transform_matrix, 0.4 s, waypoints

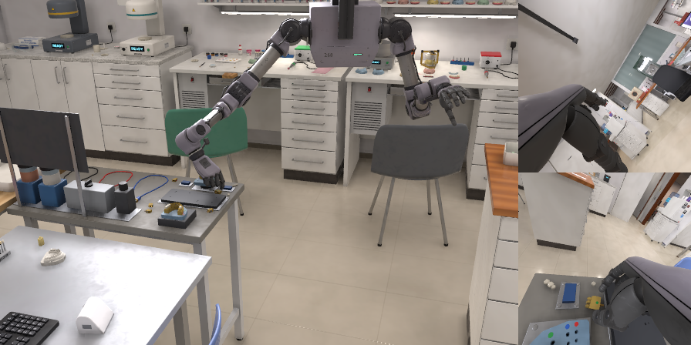R 420 -525 36, -19 10 -98, 68 73 -6, 19, tips 14 23 125, 23 70 126, 5 43 74, -11 40 66, -27 38 60. L 559 338 376, 80 19 -57, -60 25 -76, 96, tips 15 12 123, 26 -105 124, 5 -106 125, -16 -106 122, -40 -102 103. Base. Camera 2367 -212 958, -91 -6 -40, -6 100 -3
right matrix: -0.708 0.679 -0.193 0.420 0.674 0.732 0.103 -0.525 0.211 -0.057 -0.976 0.036; gripper: 0.019; thumb: 0.014 0.023 0.125; index: 0.023 0.070 0.126; middle: 0.005 0.043 0.074; ring: -0.011 0.040 0.066; little: -0.027 0.038 0.060
left matrix: 0.000 -0.603 0.798 0.559 -0.950 0.250 0.189 0.338 -0.313 -0.758 -0.572 0.376; gripper: 0.096; thumb: 0.015 0.012 0.123; index: 0.026 -0.105 0.124; middle: 0.005 -0.106 0.125; ring: -0.016 -0.106 0.122; little: -0.040 -0.102 0.103
base: 0.000 0.000 0.000

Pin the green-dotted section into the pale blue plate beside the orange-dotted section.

right matrix: -0.708 0.679 -0.193 0.415 0.674 0.732 0.103 -0.524 0.211 -0.057 -0.976 0.022; gripper: 0.018; thumb: 0.015 0.024 0.125; index: 0.022 0.070 0.126; middle: 0.005 0.044 0.073
left matrix: 0.000 -0.603 0.798 0.558 -0.950 0.250 0.189 0.338 -0.313 -0.758 -0.572 0.377
